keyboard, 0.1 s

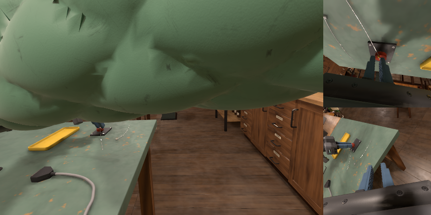R 40 144 746, -68 64 36, 68 34 65, 20. L -277 234 773, 18 82 54, -95 2 30, 12. Camera 274, -1 22 98, 100 6 0

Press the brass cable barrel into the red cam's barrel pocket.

L> d1 r1
